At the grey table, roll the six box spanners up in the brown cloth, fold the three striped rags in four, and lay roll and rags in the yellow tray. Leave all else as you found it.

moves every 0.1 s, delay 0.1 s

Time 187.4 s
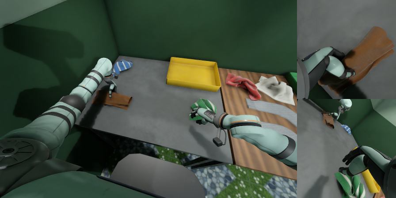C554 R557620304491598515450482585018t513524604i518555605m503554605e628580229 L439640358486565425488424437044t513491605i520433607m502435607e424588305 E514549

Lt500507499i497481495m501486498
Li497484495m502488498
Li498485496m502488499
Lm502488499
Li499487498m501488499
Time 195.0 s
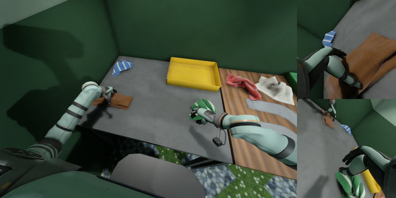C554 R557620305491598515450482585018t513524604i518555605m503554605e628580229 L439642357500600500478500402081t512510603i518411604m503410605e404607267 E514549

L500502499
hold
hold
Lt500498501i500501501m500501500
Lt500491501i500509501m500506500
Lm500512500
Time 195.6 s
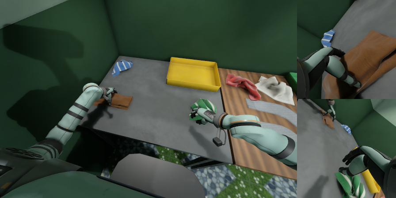C554 R557620305491598515450482585018t513524604i518555605m503554605e628580229 L439644357500600500478500402081t512510603i518411604m503410605e404607267 E514549

Lt500489501m500512500
L500499500t501491501i500505500m500505500
Lt500497501i500502500
Lt500499501i500505501m500502500
Lt500496501i500508501m500505500
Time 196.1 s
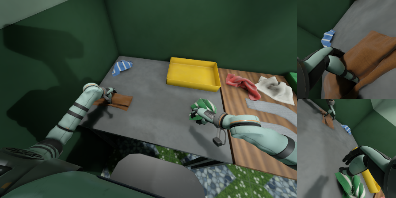C554 R555621307491598515450482585018t513524604i518555605m503554605e626581231 L436645358500600500479500402066t513501605i518422605m504421605e402608269 E514549

Lt500492501i499509500m500506500
hold
hold
Lt500494500i500506500m500502500
Lt500494500m500503500
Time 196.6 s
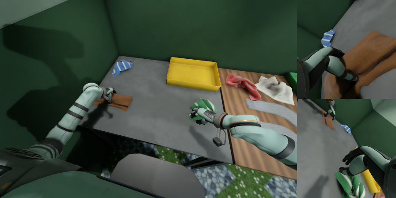C554 R557620305491598515450482585018t513524604i518555605m503554605e628580229 L439644357500600500478500402056t513496606i517428605m504427605e404607267 E514549

Li500506500
Lt500495500
Li500506500m500502500
hold
hold
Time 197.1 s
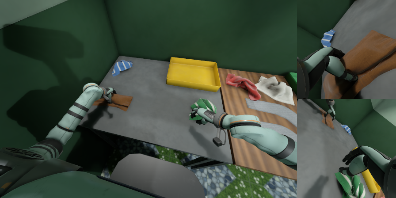C554 R557620305491598515450482585018t513524604i518555605m503554605e628580229 L439644357500600500478500402053t513495606i517430606m504429605e404607267 E514549

Lt500496500i500504500
hold
hold
Lt501494500i500505500
hold
Lm500502500
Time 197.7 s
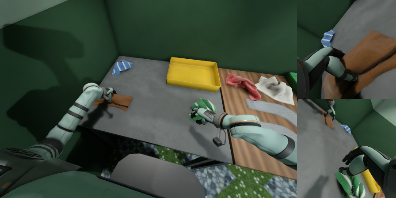C554 R557620305491598515450482585018t513524604i518555605m503554605e628580229 L439644357500600500478500402053t513495606i518430606m504430605e404607267 E514549

hold
Li500505499
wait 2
Lt500493500i500505500
L501498499
L503498499
L506498499i500506500m500503500
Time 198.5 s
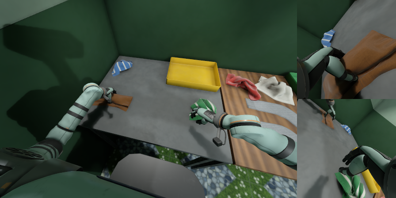C554 R557620305491598515450482585018t513524604i518555605m503554605e628580229 L439644357500600500478500402052t513495605i518431605m504430605e404607267 E514549

L508498499
L510498499
L511498499m500502499
L511498499
L512498499
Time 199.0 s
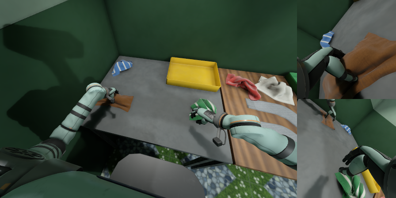C554 R557620305491598515450482585018t513524604i518555605m503554605e628580229 L444644357500600500478500402052t512496605i518431606m504431605e407608268 E514549

L514498499t501492500
L515498498m500502500
L517498498
L519498499
L520498499500501500500
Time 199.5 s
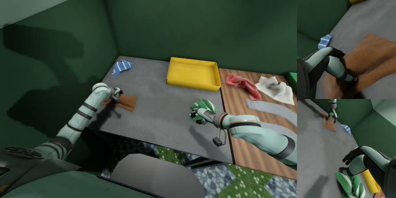C554 R557620305491598515450482585018t513524604i518555605m503554605e628580229 L452644356500600500478500402052t512496605i518431606m504431605e411610270 E514549

L520498499
L519498499
L519499498
L519499498
L519498499500501500500
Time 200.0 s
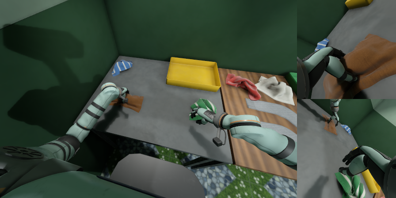C554 R557620305491598515450482585018t513524604i518555605m503554605e628580229 L464644356500600500477500403052t512496605i518431606m504431605e419613273 E514549

L519499499
L520499499
L520498499
L519499499
L519499499500501499500
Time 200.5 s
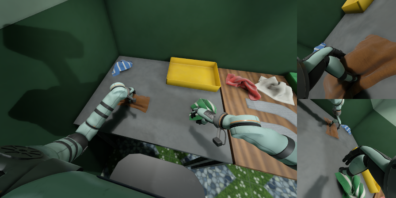C554 R557620305491598515450482585018t513524604i518555605m503554605e628580229 L473644356500600500477500403052t512496605i518432606m504431605e425614275 E514549

L519498499
L519499498
L519499498
L517498499
L515499499500501500500
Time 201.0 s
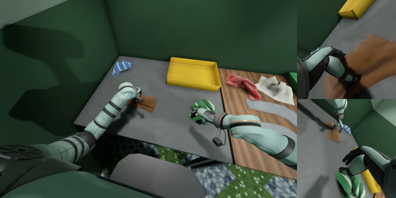C554 R557620305491598515450482585018t513524604i518555605m503554605e628580229 L484644356500600500476500403052t512496605i518432606m504431605e432615277 E514549

L511499499
L507498499
L503499499
hold
hold
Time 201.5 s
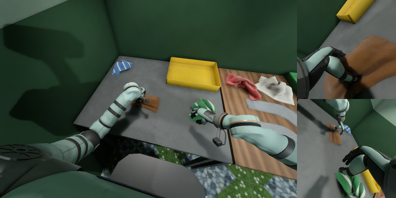C554 R557620305491598515450482585018t513524604i518555605m503554605e628580229 L489644356500600500475500403052t512496605i518432606m504431605e436615278 E514549

hold
Lt501497500i499500500m500498500
Lt501504500i500491500m500490500
Lt501509499i500486500m500486500
Lt501510499i500487499
hold
Lt500503500
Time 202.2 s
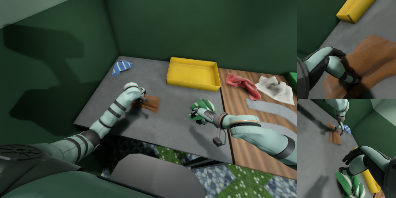C554 R557620305491598515450482585018t513524604i518555605m503554605e628580229 L489644356500600500475500403071t513503605i518419606m504419605e436615278 E514549

Li500499500
hold
Lt500499500
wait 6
L499496500
L499494499
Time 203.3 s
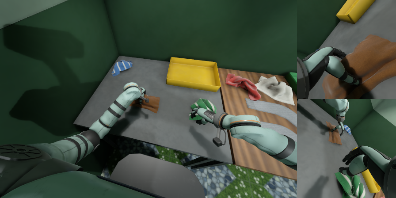C554 R557620304491598515450482585018t513524604i518555605m503554605e628580229 L489644356500600500475500403076t513505604i518416605m504417605e436615278 E514549

L499490499
L499487499
L499485498
L498483498
L492483496
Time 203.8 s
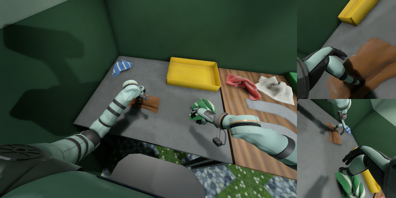C554 R557620304491598515450482585018t513524604i518555605m503554605e628580229 L489638355500600500475500403076t513505604i518416605m504417605e437614279 E514549

L485484494500501500500
L476486491500503500500
L468487489500503500500
L466487489500503500500
L468489489500503500500
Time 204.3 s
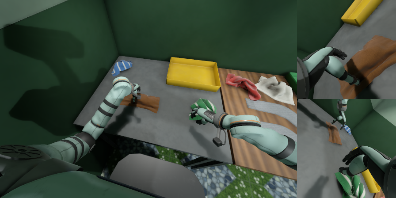C554 R557620304491598515450482585018t513524604i518555605m503554605e628580229 L479631352500600500472500404076t513505604i518416605m504417605e430615276 E514549

L477492492500502500500
L486495495
L493497497500501501500
hold
hold
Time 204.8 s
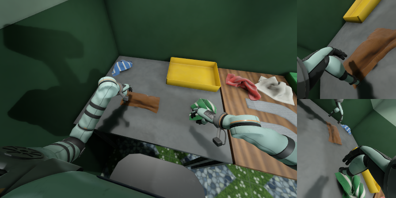C554 R557620305491598515450482585018t513524604i518555605m503554605e628580229 L468628348500600500468500405076t513505604i518416605m504417605e421614272 E514549

hold
R494499501499502500500t500498500i500501500m500502500 L499500499t500494500i500506500m500506500
R488501504498504500500 L498501499t500489500i500512500m500511500
R479502509498507499500 L496503499t500488500i500512500m500512500
R471503513497510499500i500501500 L495504498t500489500i500512500m500512500
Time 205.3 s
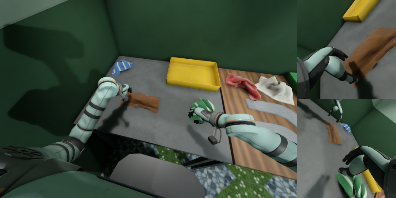C554 R554621306492599513454484587021t513523604i518555605m503556605e626583232 L468628348500600500468500405060t513497605i518425605m504424605e421614272 E514549

R465505515496512498500 L494505498t500488500i500512500m500512500
R461505517496513498500 L494506498t500489500i500512500m500512500
R460505517496513498500 L494506498t500490500i500510500m500511500
R461505517496513498500 L494505498t500492500i500505500m500505500
R461506517496513499500 L495506497t500497500i500503500m500504500
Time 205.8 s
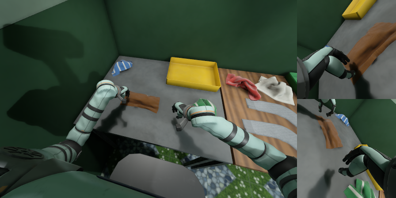C554 R534625315497600506475493597021t513522604i518556605m503556605e606598250 L465632347500600500468500405028t513482605i518442605m504442605e419614269 E514549

R462507517496513499500 L495507497t500501500i500501500m500501500
R466509518497512499500e455505522 L496507498t500496499i500504499m500503499
R469513519498510499500e461500519 L497508499t500498500i500501500m500501500
R472517521499509500500 L499510499t500496500i500502500m500501500
R476518522500508500500 L500510498t500499500i500499500m500499500
